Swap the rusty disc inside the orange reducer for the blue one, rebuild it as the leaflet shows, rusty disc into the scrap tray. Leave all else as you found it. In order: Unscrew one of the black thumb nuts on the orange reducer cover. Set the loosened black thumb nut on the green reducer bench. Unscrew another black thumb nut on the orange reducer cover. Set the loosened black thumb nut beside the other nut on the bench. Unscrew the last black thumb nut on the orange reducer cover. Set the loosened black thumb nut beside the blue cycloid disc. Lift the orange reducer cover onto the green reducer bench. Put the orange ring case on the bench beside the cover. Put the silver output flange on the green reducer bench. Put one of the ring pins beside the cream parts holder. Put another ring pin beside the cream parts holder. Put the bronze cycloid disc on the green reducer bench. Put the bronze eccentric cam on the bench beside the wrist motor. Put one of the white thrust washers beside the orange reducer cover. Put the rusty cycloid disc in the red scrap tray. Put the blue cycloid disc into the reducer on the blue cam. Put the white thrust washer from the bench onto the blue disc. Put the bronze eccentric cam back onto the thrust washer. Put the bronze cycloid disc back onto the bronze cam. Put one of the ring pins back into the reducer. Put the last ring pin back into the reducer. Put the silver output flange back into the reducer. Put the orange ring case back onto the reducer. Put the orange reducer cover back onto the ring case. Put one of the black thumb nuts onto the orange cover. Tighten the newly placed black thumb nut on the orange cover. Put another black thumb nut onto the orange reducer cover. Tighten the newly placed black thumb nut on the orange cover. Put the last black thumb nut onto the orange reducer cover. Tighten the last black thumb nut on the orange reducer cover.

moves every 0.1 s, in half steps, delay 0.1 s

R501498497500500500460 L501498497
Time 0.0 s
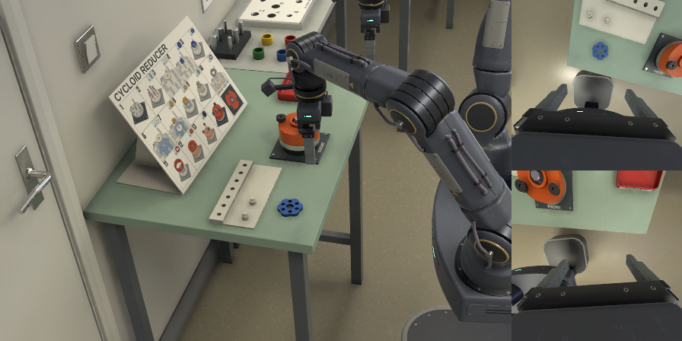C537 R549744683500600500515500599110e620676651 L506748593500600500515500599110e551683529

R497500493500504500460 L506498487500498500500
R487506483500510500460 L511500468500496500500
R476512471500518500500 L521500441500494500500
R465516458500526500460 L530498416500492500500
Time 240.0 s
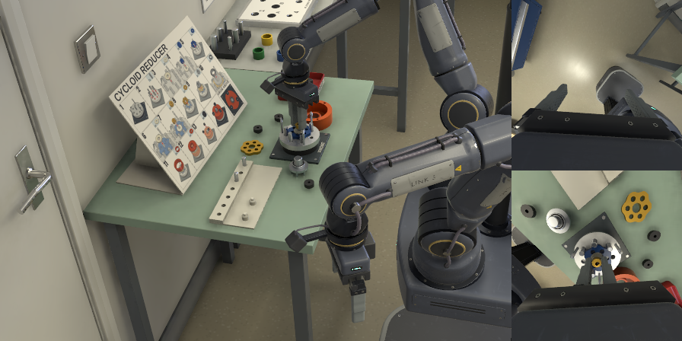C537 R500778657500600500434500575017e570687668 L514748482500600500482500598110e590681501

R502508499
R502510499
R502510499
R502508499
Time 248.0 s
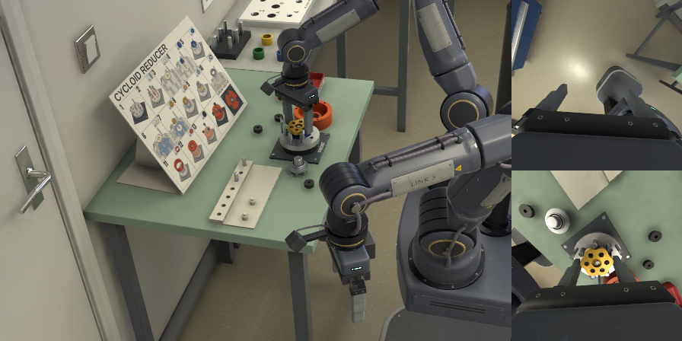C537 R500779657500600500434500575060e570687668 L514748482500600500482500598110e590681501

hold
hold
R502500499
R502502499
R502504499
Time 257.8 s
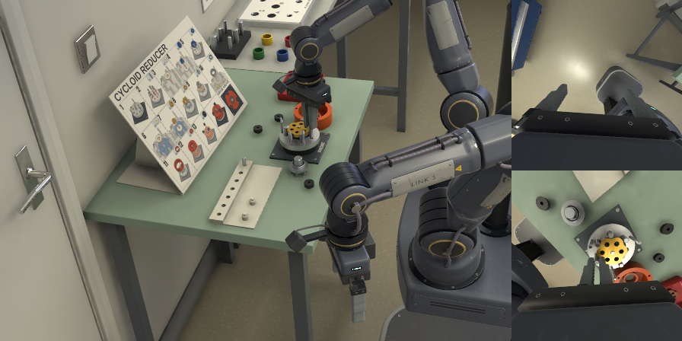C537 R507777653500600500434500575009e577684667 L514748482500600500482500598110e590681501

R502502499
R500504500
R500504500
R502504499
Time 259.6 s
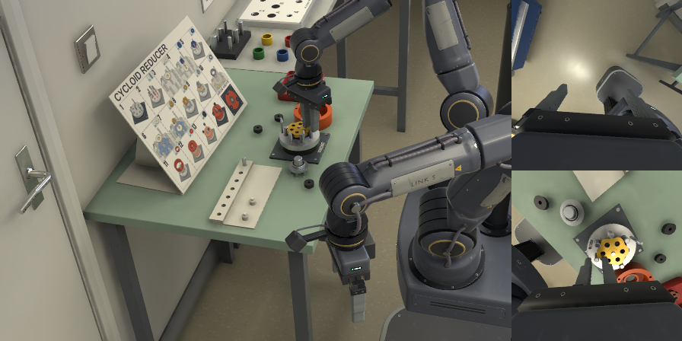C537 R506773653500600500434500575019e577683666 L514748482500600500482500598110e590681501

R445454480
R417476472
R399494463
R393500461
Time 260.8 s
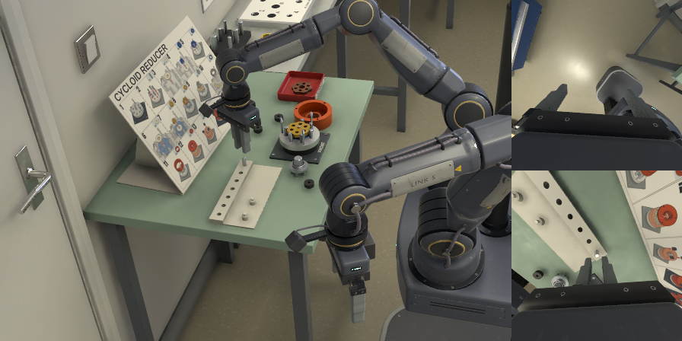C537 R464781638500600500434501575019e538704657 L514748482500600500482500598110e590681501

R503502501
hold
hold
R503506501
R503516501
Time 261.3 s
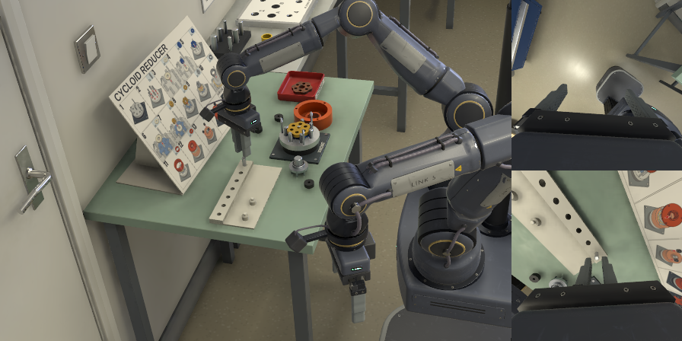C537 R464782638500600499434500575019e538704657 L514748482500600500482500598110e590681501

R503518501
R500514500
R500508500
hold
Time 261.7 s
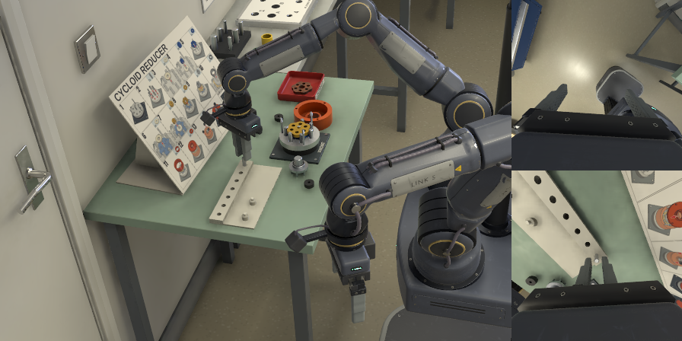C537 R464786638500600500434500575019e537705657 L514748482500600500482500598110e590681501

hold
R503498501503500501481
hold
R503498501500500500500
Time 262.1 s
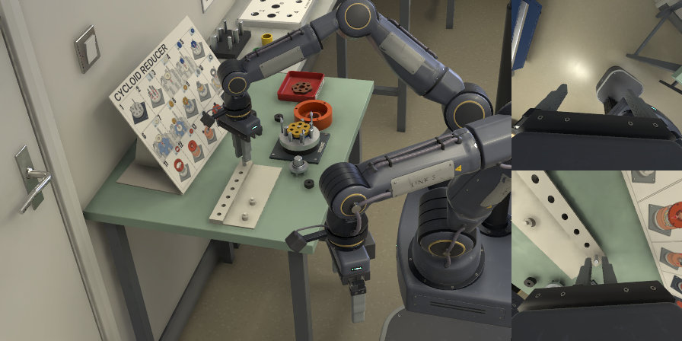C537 R464786638500600501434499575013e537705657 L514748482500600500482500598110e590681501

hold
hold
hold
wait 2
R502478499
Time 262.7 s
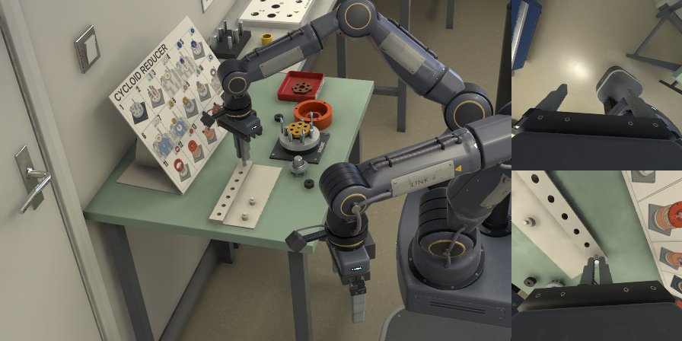C537 R464786638500600500434500575008e537705657 L514748482500600500482500598110e590681501

R502456499
R502432499
R505420502
R512416510e520480503
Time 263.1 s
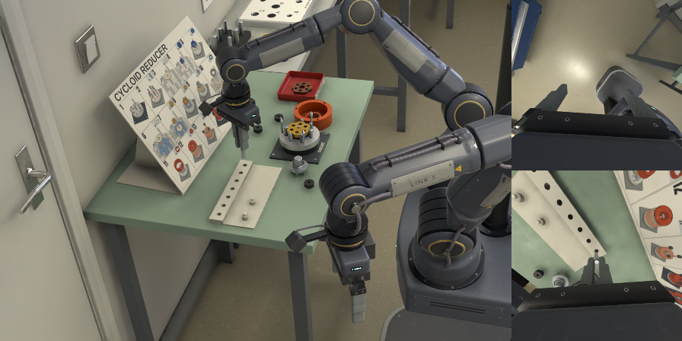C537 R464771639500600500434500575008e540701656 L514748482500600500482500598110e590681501

R524418519
R546438538
R565462554
R576482565
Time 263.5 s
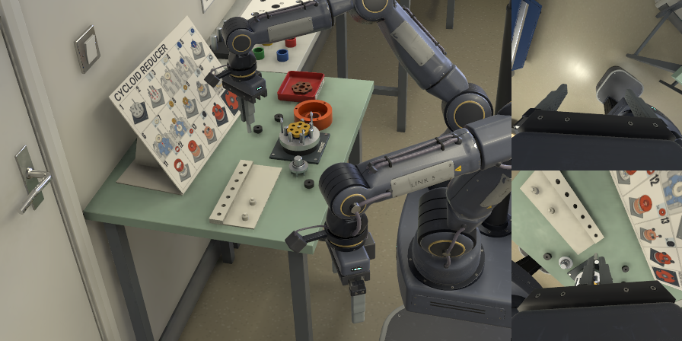C537 R475759647499600500434499575008e550694660 L514748482500600500482500598110e590681501

R582492570
R582498570
R578502565
R565524553
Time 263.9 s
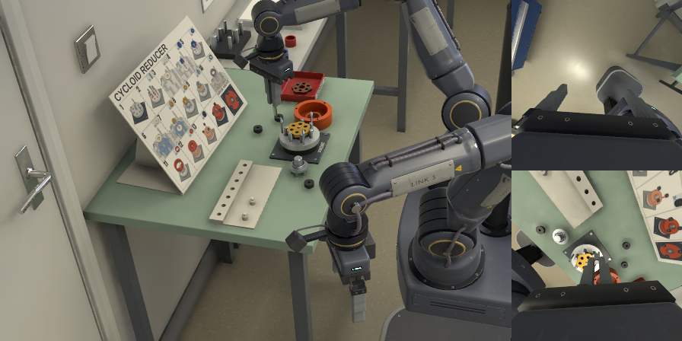C537 R490759660499600500434500575008e567687667 L514748482500600500482500598110e590681501

R546546536
R522548519
R507534506
R502518499
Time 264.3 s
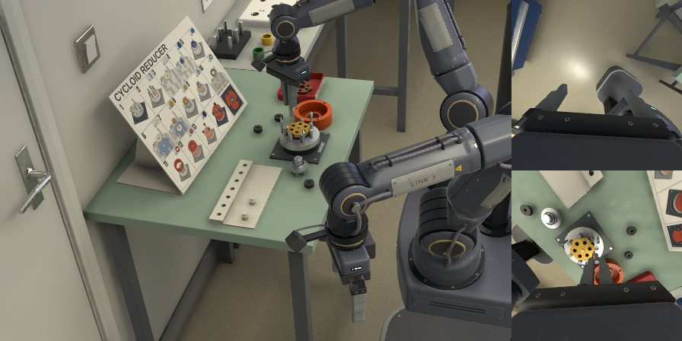C537 R496768665500600500434500575008e571687669 L514748482500600500482500598110e590681501

R502506499
hold
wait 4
R501498497
hold
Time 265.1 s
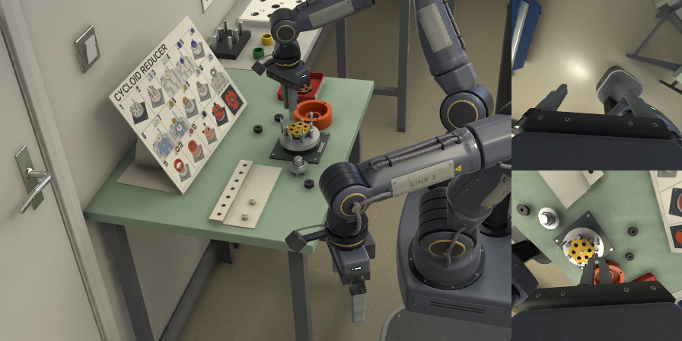C537 R495769665500600500434500575008e570687669 L514748482500600500482500598110e590681501

hold
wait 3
R503502501
R503506501
R503508501
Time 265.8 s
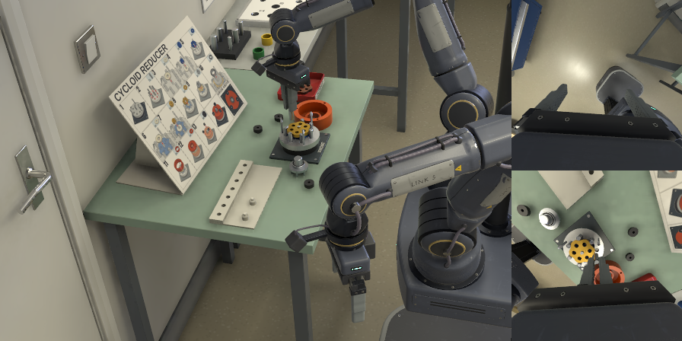C537 R495770665500600500434500575008e570687669 L514748482500600500482500598110e590681501

R502508499
R502510499
R503510501
R503510501
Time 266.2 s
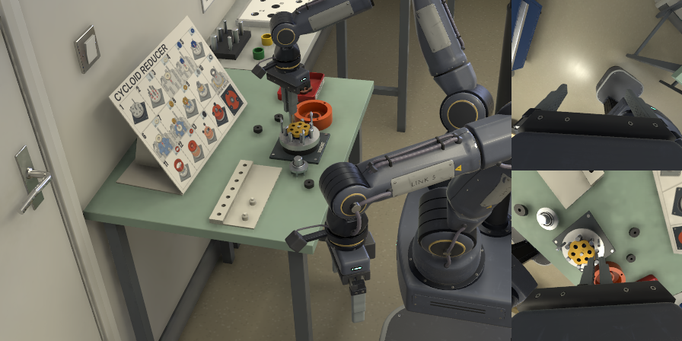C537 R495772665500600500434500575008e569688669 L514748482500600500482500598110e590681501

R502510499
R502508499
R502508499
R503510501
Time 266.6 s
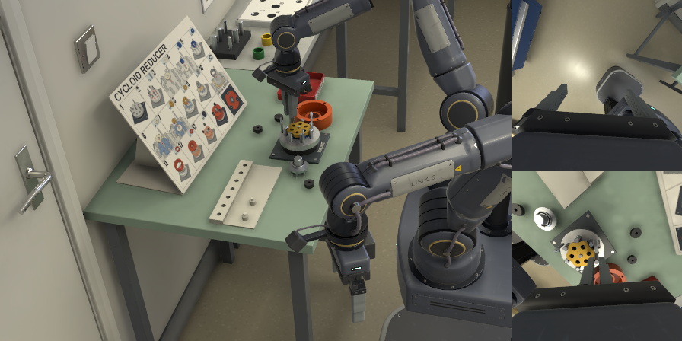C537 R495774665500600500434500575008e569688670 L514748482500600500482500598110e590681501

R502512499
R502508499
R502504499
R503502501
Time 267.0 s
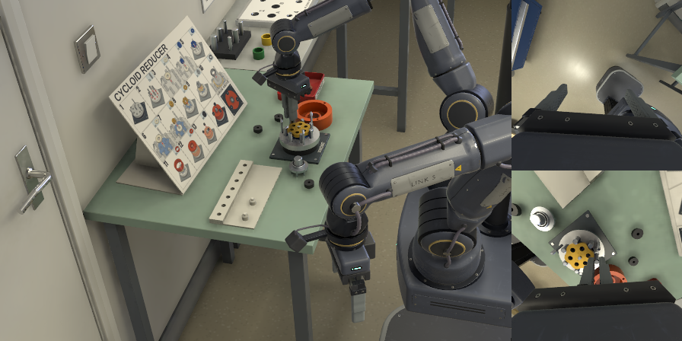C537 R495776665500600500434500575009e568689670 L514748482500600500482500598110e590681501

R502502499
R502502499
R502502499
R502504499
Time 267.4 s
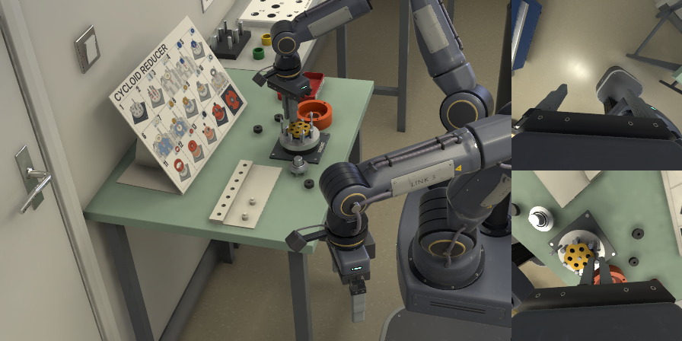C537 R495777665500600500434500575009e568689670 L514748482500600500482500598110e590681501

R502508499
R502510499
R504506499
R504504499
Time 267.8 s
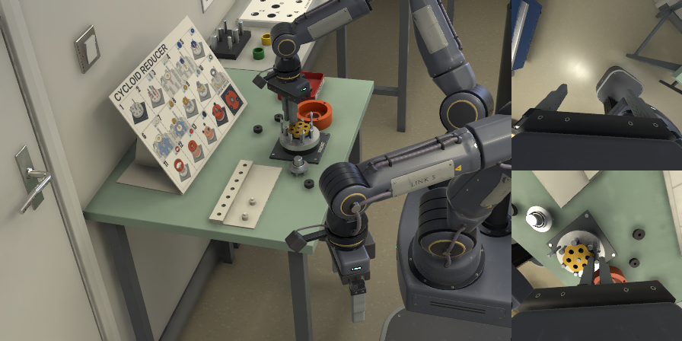C537 R495779665500600500434500575009e567689670 L514748482500600500482500598110e590681501

hold
hold
R502500499497500499510
hold
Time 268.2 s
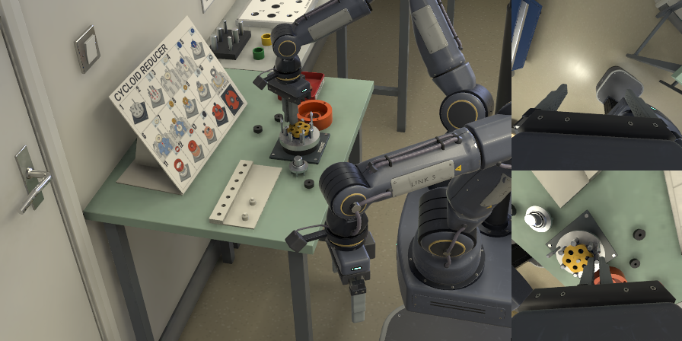C537 R495779665500600500434500575009e567689670 L514748482500600500482500598110e590681501

R502500499500500500500
hold
hold
R503500501
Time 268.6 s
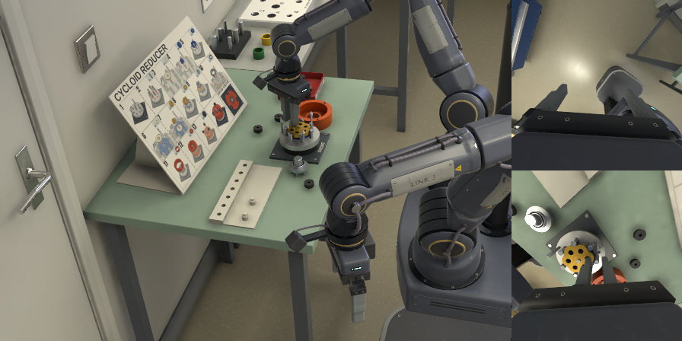C537 R495779665500600500434500575019e567689670 L514748482500600500482500598110e590681501

R503488501
R503468501
R502450489500500500514
R505442468
R506452442
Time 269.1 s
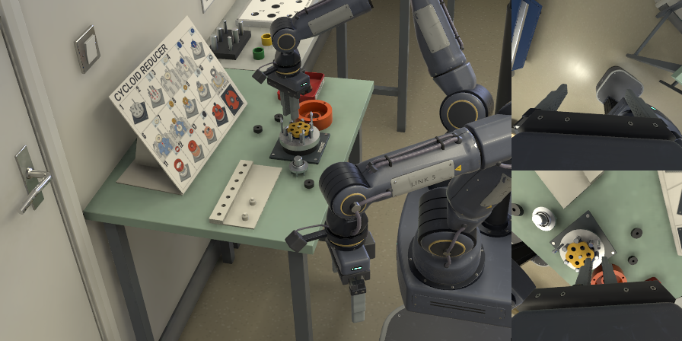C537 R496770662500600500434500575019e570687668 L514748482500600500482500598110e590681501

R508474414
R511496398
R510504391
R508522407
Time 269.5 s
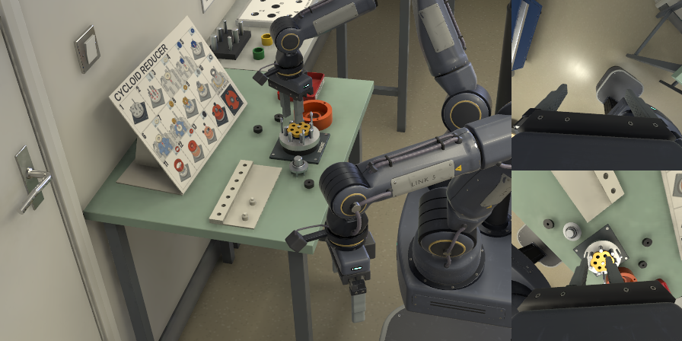C537 R497767644500600500434500575033e569685663 L514748482500600500482500598110e590681501

R506550430e467510491
R505560457
R504548482
R502528495
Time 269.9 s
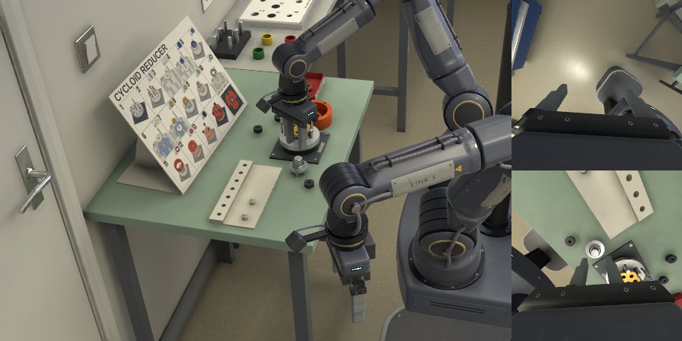C537 R498777631500600500434500575033e562687661 L514748482500600500482500598110e590681501

R502512499
hold
hold
R501512502
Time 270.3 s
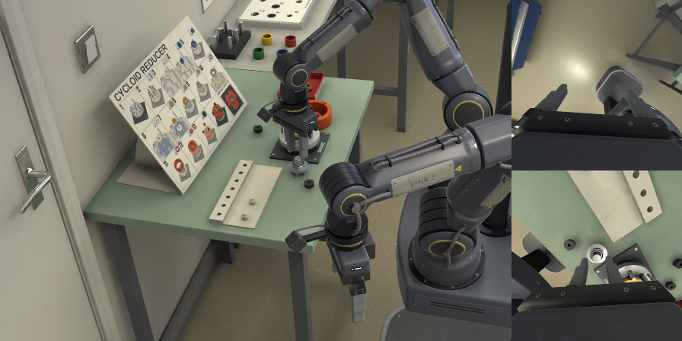C537 R498780631500600500434500575033e561687661 L514748482500600500482500598110e590681501

R501524502
R503528501
R503524501
R503514501
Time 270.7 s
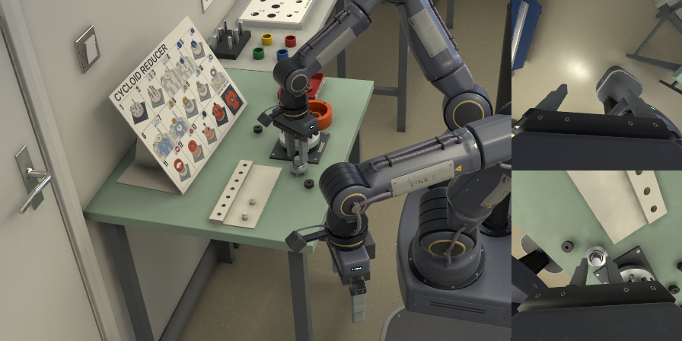C537 R498786631500600500434500575033e559689661 L514748482500600500482500598110e590681501

hold
hold
R500498500498500501467
hold
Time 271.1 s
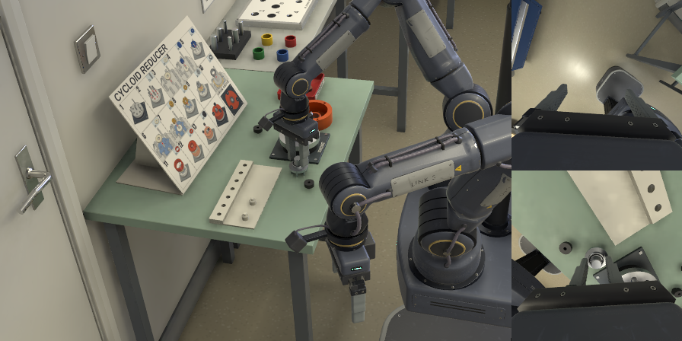C537 R498786631500600499434500575033e559689661 L514748482500600500482500598110e590681501

hold
hold
hold
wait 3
R503480501
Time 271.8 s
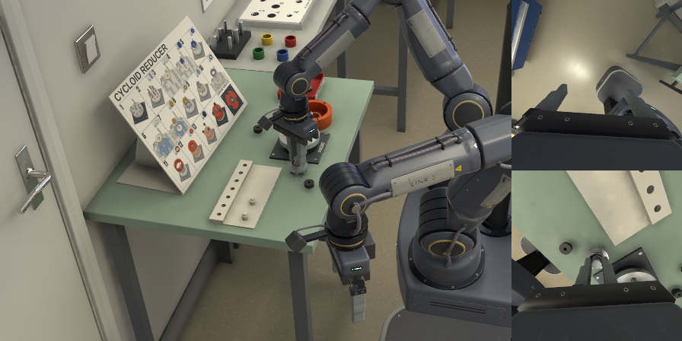C537 R498786631500600499434500575019e559689662 L514748482500600500482500598110e590681501

R503458501
R503434501
R503420501
R502412506
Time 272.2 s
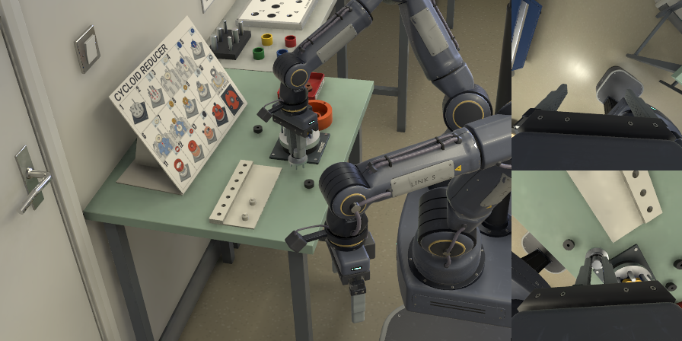C537 R498774631500600499434500575019e564686661 L514748482500600500482500598110e590681501

R504416518
R506432545
R509454574
R509478593
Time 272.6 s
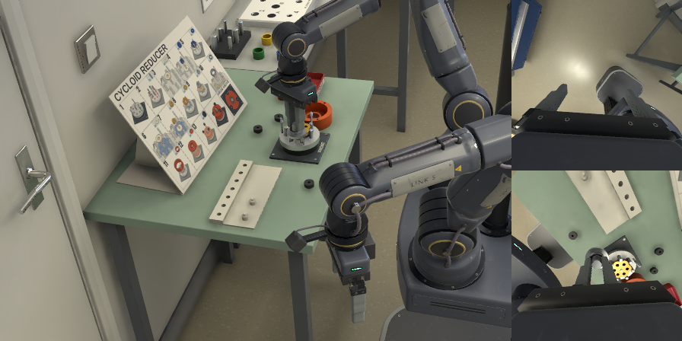C537 R499760641500600499434501575019e572683662 L514748482500600500482500598110e590681501

R508496595
R508524578
R506546551
R504548522
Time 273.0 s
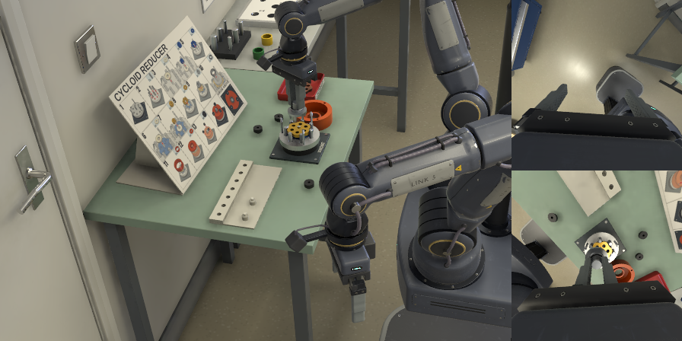C537 R500763656500600499434501575019e575684666 L514748482500600500482500598110e590681501

R503536507
R503516501
hold
hold
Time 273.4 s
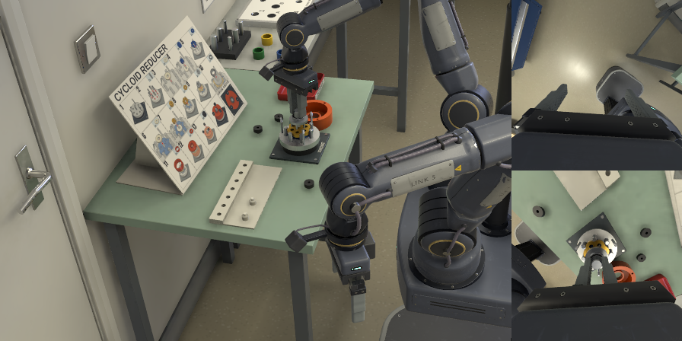C537 R500769658500600499434501575019e574685667 L514748482500600500482500598110e590681501

R499498498
R499498498503500501500
hold
hold
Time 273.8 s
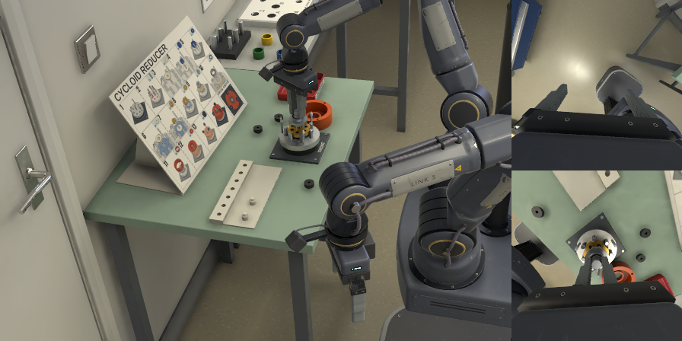C537 R500769658500600500434499575019e573685667 L514748482500600500482500598110e590681501

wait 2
R502496499498500501500
R502500499
R502504499
R502506499
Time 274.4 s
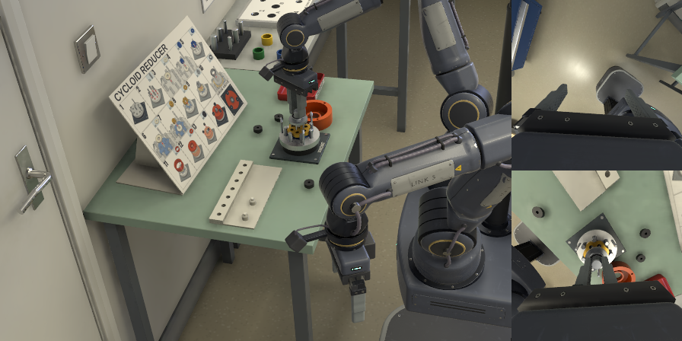C537 R500770657499600500434500575019e573685667 L514748482500600500482500598110e590681501

R503504501
R503502501
R502502499
R502502499
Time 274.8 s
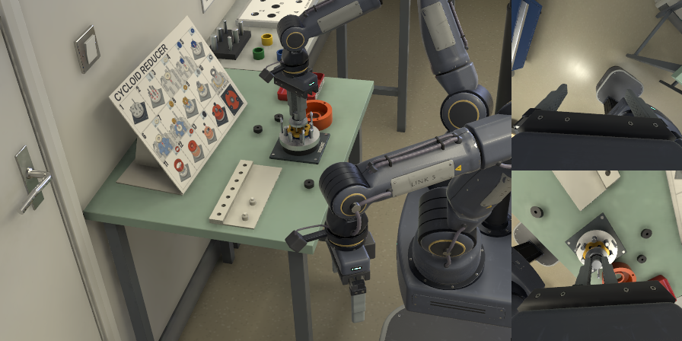C537 R500771658499600500434500575019e573685667 L514748482500600500482500598110e590681501

R502502499
R503502501
R503506501
R502508499
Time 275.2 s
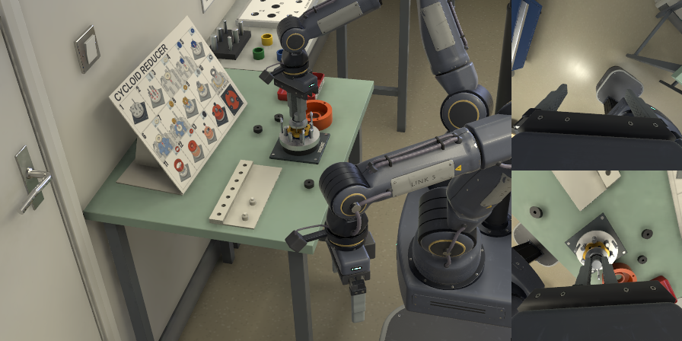C537 R500772658499600500434500575019e573685667 L514748482500600500482500598110e590681501

R502510499
R504508499
R503508501
R502506499
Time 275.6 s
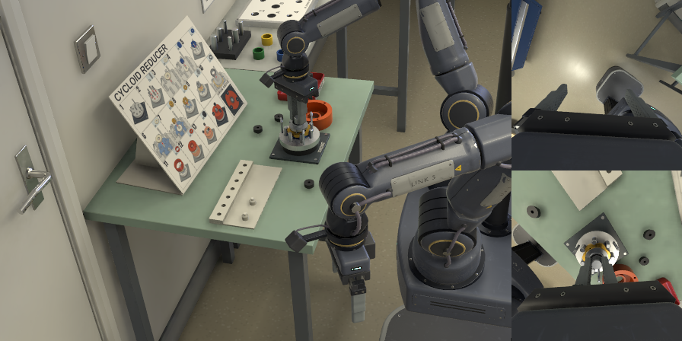C537 R500774657499600500434500575019e572686667 L514748482500600500482500598110e590681501

hold
hold
R502500499500500500514
hold
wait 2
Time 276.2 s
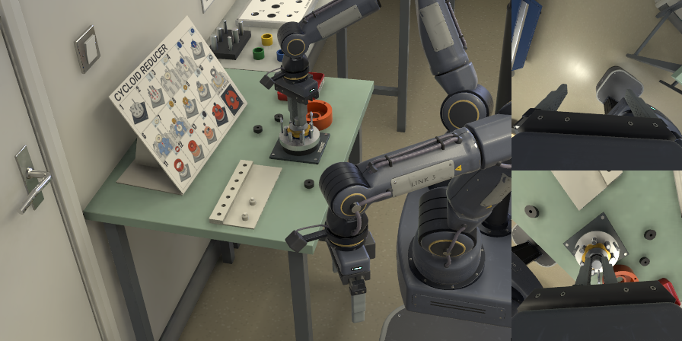C537 R500775657500600500434500575019e572686667 L514748482500600500482500598110e590681501

hold
hold
R503496501500500500540
R503480501500500500540
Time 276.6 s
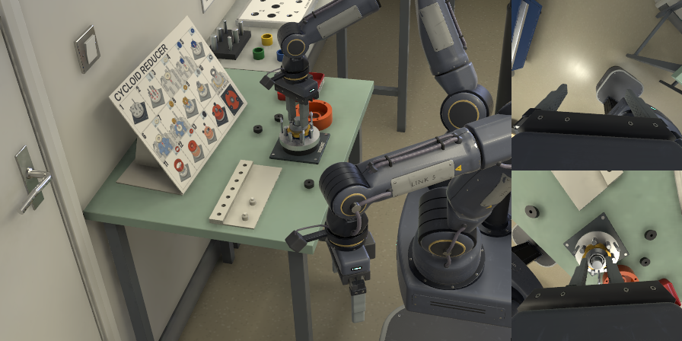C537 R500775657500600500434500575047e572686668 L514748482500600500482500598110e590681501

R504464505500500500540
R512460532500500500540
R523470560500500500537
R531482582
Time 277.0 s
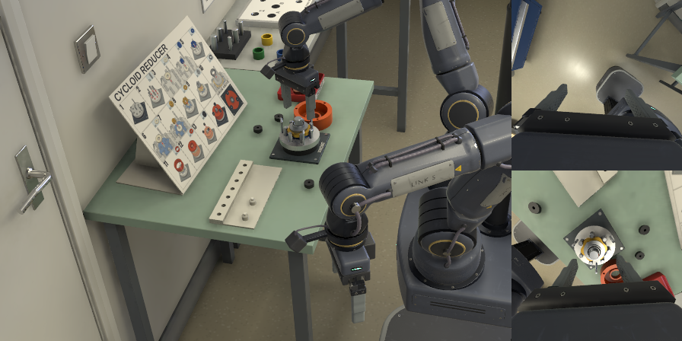C537 R502768664500600500434500575087e576684668 L514748482500600500482500598110e590681501

R535496592
R534514590
R530530580
R520550554
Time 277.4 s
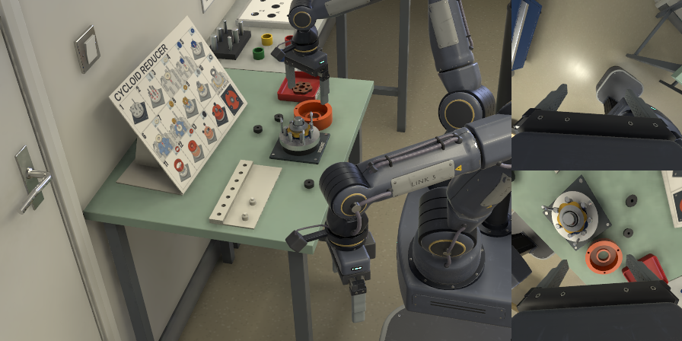C537 R509770682500600500434500575110e581685671 L514748482500600500482500598110e590681501

R515564533
R508556514
R503536503
R502516499
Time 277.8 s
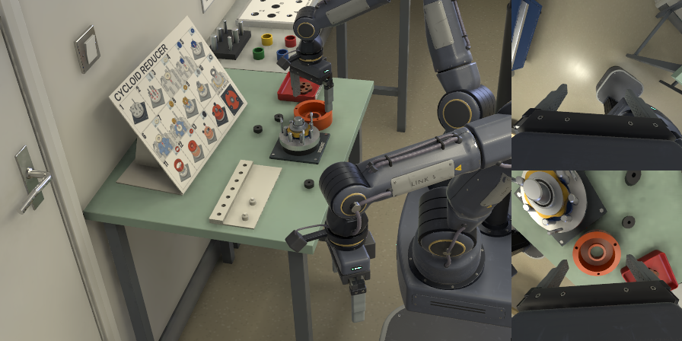C537 R510782687500600500434500575110e579687674 L514748482500600500482500598110e590681501

hold
hold
R500516500
R500532500e490512514
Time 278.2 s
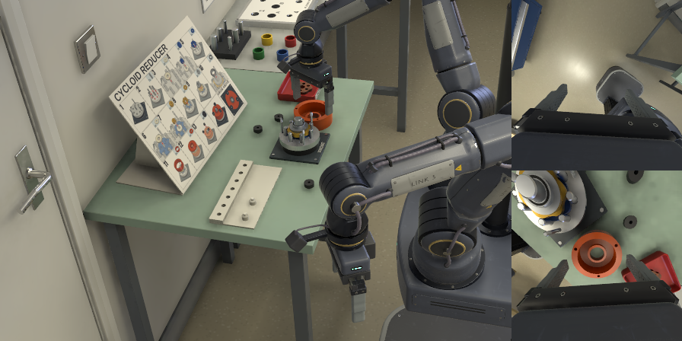C537 R510784687500600500434500575110e578688674 L514748482500600500482500598110e590681501

R502534499
R502528499
R502516499
hold
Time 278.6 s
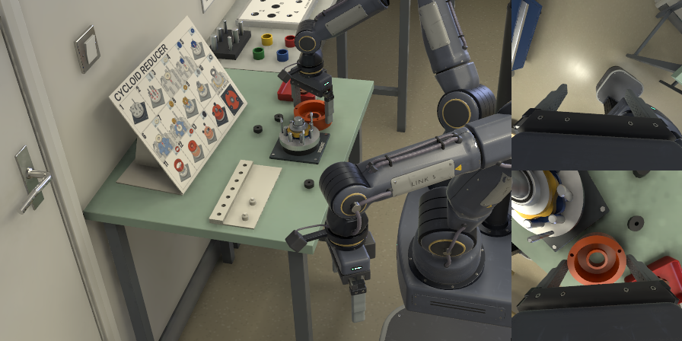C537 R510790687500600500434500575110e576690676 L514748482500600500482500598110e590681501

hold
R502498499500500500475
hold
hold
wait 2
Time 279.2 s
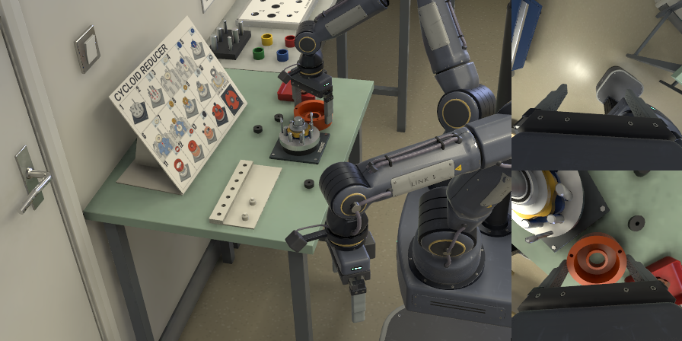C537 R510790687500600500434500575103e576690676 L514748482500600500482500598110e590681501

hold
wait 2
R502480499
R502460499
R500436500
